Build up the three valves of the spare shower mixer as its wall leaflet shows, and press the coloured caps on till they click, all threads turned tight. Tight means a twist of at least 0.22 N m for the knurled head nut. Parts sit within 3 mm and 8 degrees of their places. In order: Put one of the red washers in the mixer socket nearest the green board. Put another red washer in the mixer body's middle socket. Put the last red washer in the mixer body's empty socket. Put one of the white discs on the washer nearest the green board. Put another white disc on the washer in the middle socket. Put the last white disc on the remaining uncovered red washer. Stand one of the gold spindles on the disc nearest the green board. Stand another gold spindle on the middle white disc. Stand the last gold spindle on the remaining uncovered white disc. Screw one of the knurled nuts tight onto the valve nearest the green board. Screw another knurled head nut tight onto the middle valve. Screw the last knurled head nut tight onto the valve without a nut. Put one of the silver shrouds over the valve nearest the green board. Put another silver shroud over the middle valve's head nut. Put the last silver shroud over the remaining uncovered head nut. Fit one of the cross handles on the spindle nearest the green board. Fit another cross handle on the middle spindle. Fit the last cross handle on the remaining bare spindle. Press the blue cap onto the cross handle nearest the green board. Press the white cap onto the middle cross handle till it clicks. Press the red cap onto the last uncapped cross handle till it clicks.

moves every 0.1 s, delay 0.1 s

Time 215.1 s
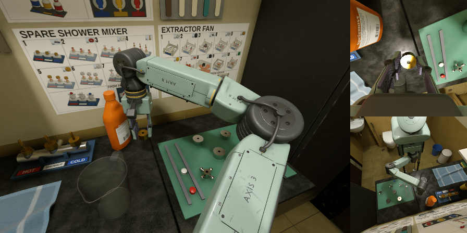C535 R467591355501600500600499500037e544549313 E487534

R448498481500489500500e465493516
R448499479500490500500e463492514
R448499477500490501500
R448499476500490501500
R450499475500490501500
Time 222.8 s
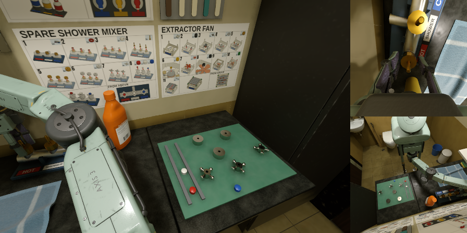C535 R363600346500600500556500417047e447556315 E487534

R500500500500445500500
R500500500500446500500
R500500500500445500500
R500500500500446500500
R500500500500445500500
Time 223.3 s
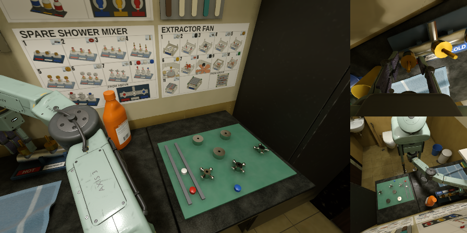C535 R363600346500600500600500504047e447557316 E487534

R500500500500444500500
R500500501500451500500
R500500500500466500500
R500500500500480500500
R500500500500492500500
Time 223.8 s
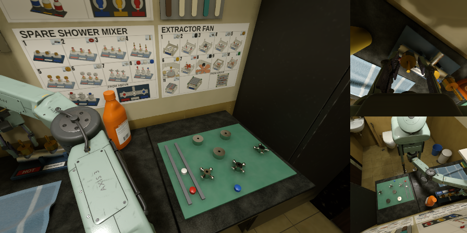C535 R363600346500600500560500580047e447558316 E487534

hold
hold
R500501500500500500479
hold
R500500500
hold
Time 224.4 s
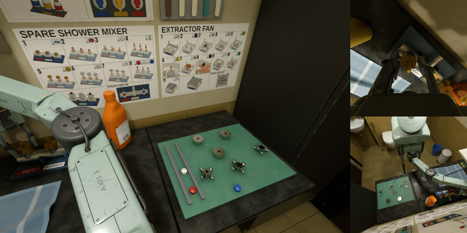C535 R363601346500600500553500585039e447559316 E487534

hold
hold
hold
hold
R500500500500504500500
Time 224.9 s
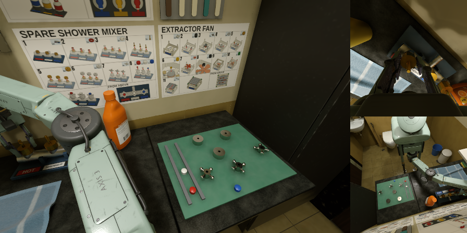C535 R363601346500600500553500584037e447559316 E487534

R500500500500512500500
R500501500500525500500e501495499
R500501500500540500500
R500501500500550500500
R500500500500552500500
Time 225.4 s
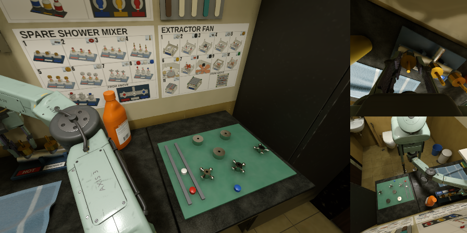C535 R363601346500600500585500553036e447557316 E487534

R500500500500554500500
R500500500500554499500
R500500500500553499500
R500500500500554499500
R500500500500553499500
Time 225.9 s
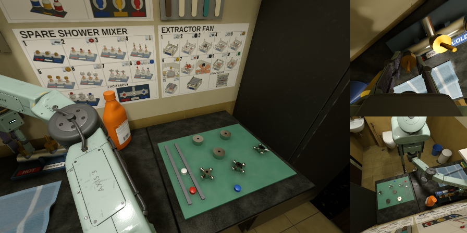C535 R363601346500600500594500466036e447556316 E487534

R500500500500554499500
R500500500500553499500
R500500500500554499500
R500500501500553500500
R500500501500554500500
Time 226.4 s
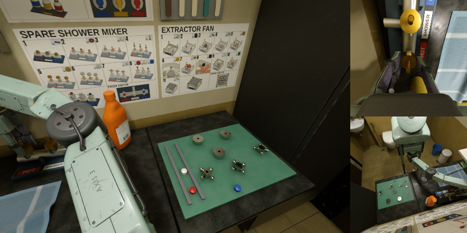C535 R363601346500600500523500403036e447555315 E487534

R500500501500553500500
R500500500500554500500
R500500501500541500500
R500500501500520500500
hold
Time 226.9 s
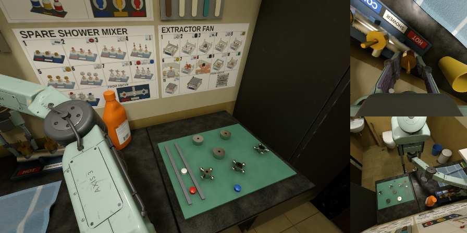C535 R363601346500600500434500425036e447553315 E487534

hold
R500500501500500500511
hold
R500500500
hold
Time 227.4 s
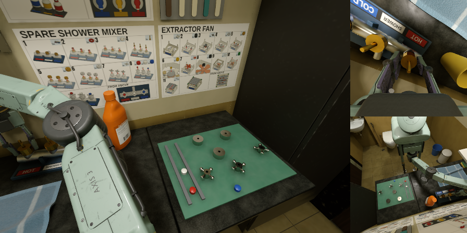C535 R363601346500600500432500426047e447553315 E487534

R500500499500497500500
R500500500500484500500
R500500500500469500500
R500500500500456500500
R500500500500448500500
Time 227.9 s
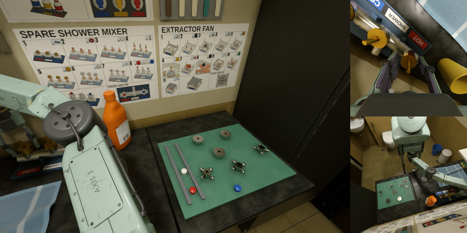C535 R363601346500600500459500409048e447554315 E487534

R500500500499446500500
R500500501500446500500
R500500500500445500500
R501500500500445500500
R500500499500445500500
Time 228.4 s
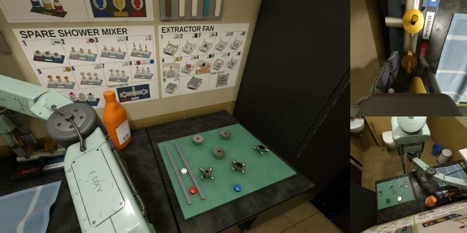C535 R363601346500600500556500417048e447556316 E487534

R500500500500445500500
R500500500500444500500
R500500500500445500500
R500500500500446500500
R500500500500445500500
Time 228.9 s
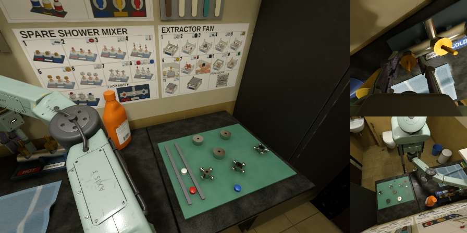C535 R363601346500600500600500504048e447558316 E487534

R500500500500445500500
R500500501500448500500
R500500500500459500500
R500500500500472500500
R500500500500486500500
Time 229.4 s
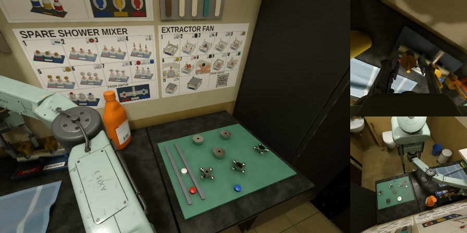C535 R363601346500600500564500577048e447559316 E487534

hold
hold
R500501500500500500478
hold
hold
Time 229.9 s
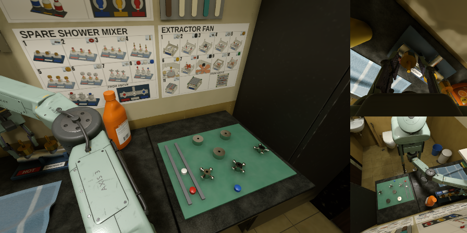C535 R363601346500600500554500584046e447559317 E487534

hold
hold
hold
R500500500500501500500
R500500500500508500500
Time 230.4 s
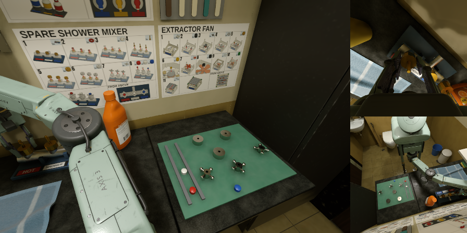C535 R363601346500600500554500584037e447559317 E487534

R500500500500517500500e500496499
R500500500500533500500
R500500500500546500500
R500500500500553500500
R500500500500553500500
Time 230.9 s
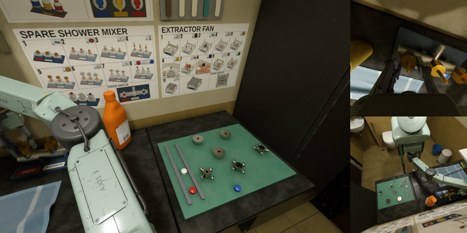C535 R363601346500600500590500543036e447557316 E487534

R500500500500552499500
R500500500500553499500
R500500500500554500500
R500500500500554499500
R500500500500554499500
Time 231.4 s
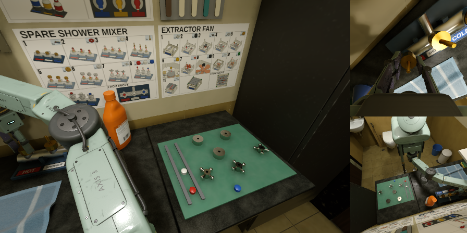C535 R363601346500600500586500448036e447556316 E487534

R500500500500553500500
R500500500500553500500
R500500500500553499500
R500500500500554500500
R500500500500554500500
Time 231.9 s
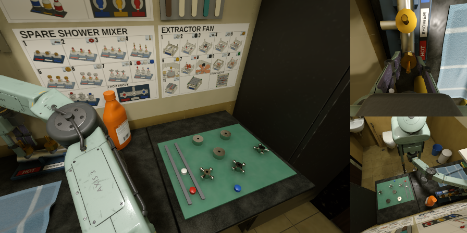C535 R363601346500600500504500400036e447555315 E487534

R500500500500554500500e499494498
R500500500500550500500
R500500500500532500500
hold
hold
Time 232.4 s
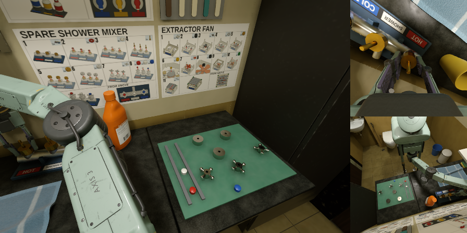C535 R363601346500600500434500425036e447553315 E487534

hold
R500500500500500500511
hold
hold
hold
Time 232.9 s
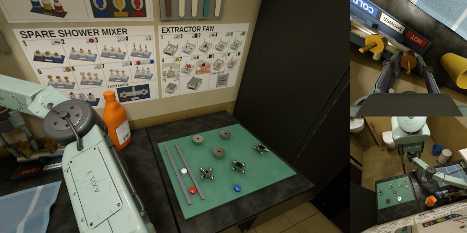C535 R363601346500600500433500426043e447553315 E487534

R500500500500491500500
R500500500500476500500
R500500500500462500500
R500500500500452500500
R500500501500446500500
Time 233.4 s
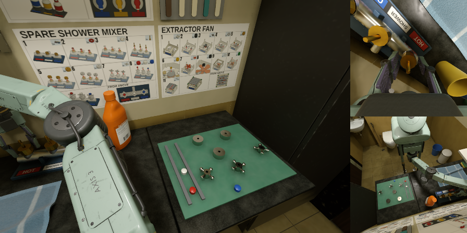C535 R363601346500600500467500406048e447554315 E487534

R500500500500445500500
R500500500500445500500
R500500500500445500500
R500500500500445500500
R500500500500444500500
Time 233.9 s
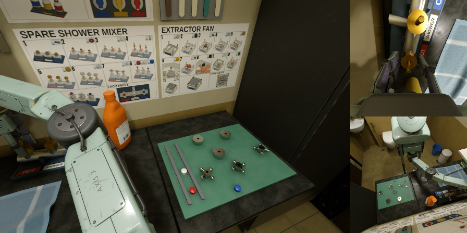C535 R363601346500600500563500423048e447556316 E487534

R501500500500444500500
R500500500500444500500
R500500500500445500500
R500500500500445500500
R500500500500446500500
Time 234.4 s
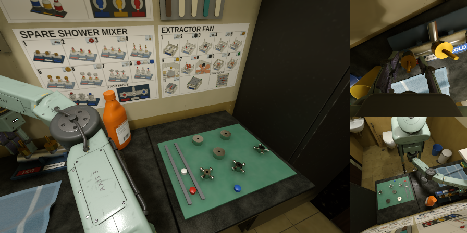C535 R363601346500600500599500514048e447558316 E487534

R500500500500444500500
R500500500500451500500
R500500500500466500500
R500500500500479500500
hold
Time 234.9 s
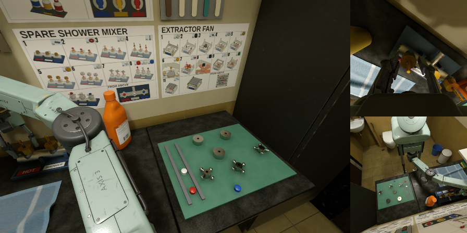C535 R363601346500600500557500582048e447559317 E487534

hold
hold
R500500500500500500478
hold
hold
hold
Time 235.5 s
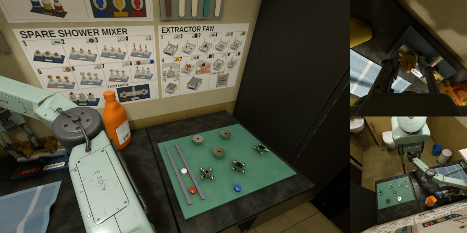C535 R363601346500600500553500585039e447559317 E487534

hold
hold
hold
hold
R500501500500504500500
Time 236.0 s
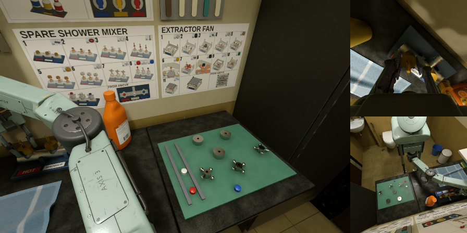C535 R363601346500600500553500584036e447559317 E487534

R500501500500512500500
R500501500500525500500
R500501500500540500500
R500501500500550500500
R500501500500552500500e500495499
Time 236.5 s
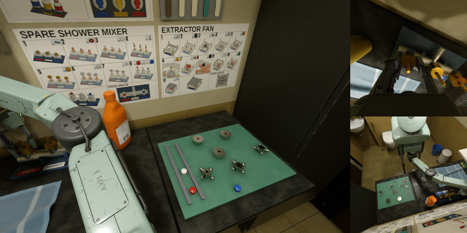C535 R363601346500600500580500560036e447558317 E487534

R500501500500552499500
R500501500500553499500
R500501500500554499500
R500501500500554499500
R500501500500554499500
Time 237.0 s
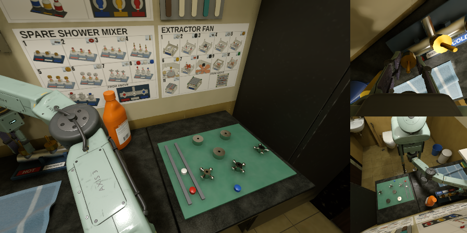C535 R363601346500600500594500467036e447556316 E487534

R500501501500553499500
R500501501500553499500
R500501501500554499500
R500501500500554500500
R500501501500554500500
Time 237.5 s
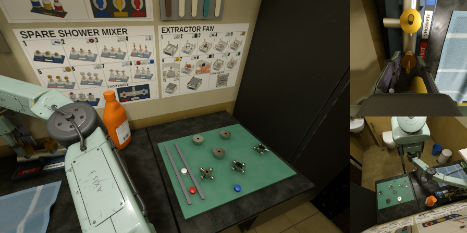C535 R363601346500600500513500401036e447555315 E487534

R500501501500553500500
R500501501500553500500
R500501501500541500500
R500501500500521500500
hold
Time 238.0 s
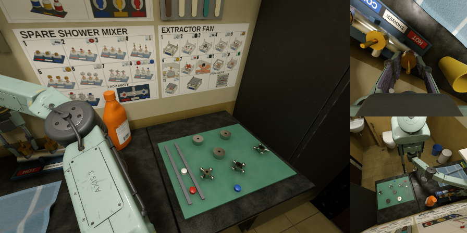C535 R363601346500600500434500425036e447554315 E487534

hold
R500501501499500500511
hold
R500500500
hold
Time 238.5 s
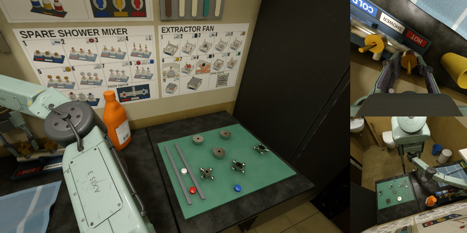C535 R363602346500600499432499426047e447554315 E487534

R500499499501497500500
R500500500500484500500
R500500500500469500500
R500500500500456500500
R500500500500449500500e500499499
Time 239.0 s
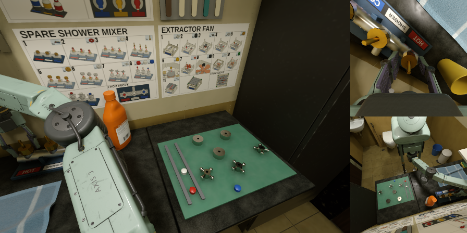C535 R363601346500600500459500409048e447555315 E487534

R500500501500445500500
R500500500500444500500
R500500499500444500500
R500501500500445500500
R500500500500446500500
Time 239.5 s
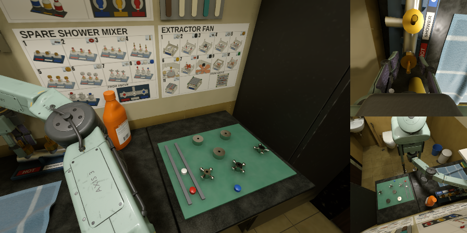C535 R363601346500600500556500417047e447556315 E487534

R500500501500445500500
R500500500500445500500
R500500500500445500500
R500500500500446500500
R500500500500445500500
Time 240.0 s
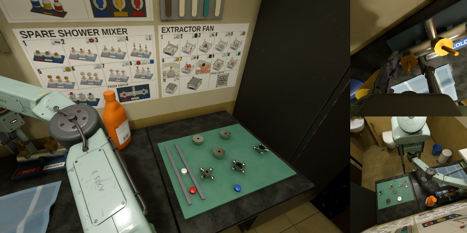C535 R363601346500600500600500504047e447557316 E487534

R500500500500444500500
R500500500500447500500
R500500500500458500500
R500500500500473500500
R500500500500486500500
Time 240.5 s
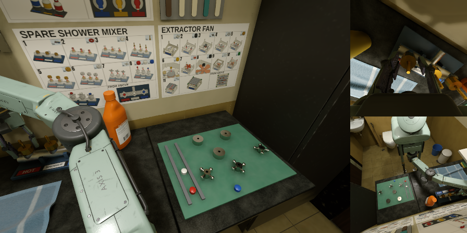C535 R363601346500600500560500580047e447558317 E487534

hold
hold
R500500499500500500478
hold
R500500500
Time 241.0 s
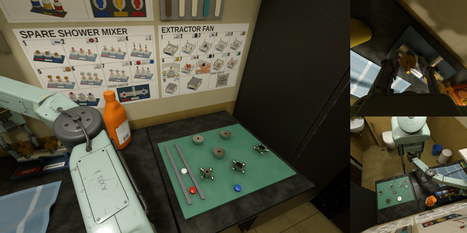C535 R363601346500600500554500584046e447558317 E487534

hold
hold
hold
hold
hold
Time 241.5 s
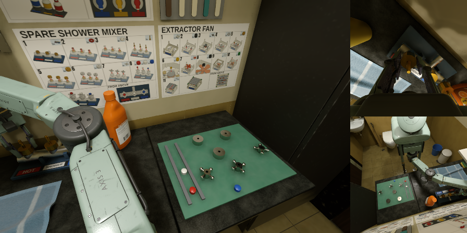C535 R363601346500600500553500585037e447558317 E487534

R500500500500501500500
R500501500500508500500
R500501500500518500500
R500501501500532500500
R500501501500546499500
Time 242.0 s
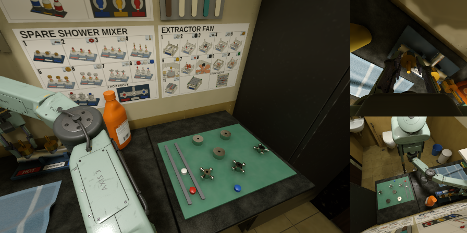C535 R363601346500600500569500573036e447558317 E487534

R500501501500552499500
R500501501500554500500
R500501501500553500500
R500501501500553500500
R500501501500554499500
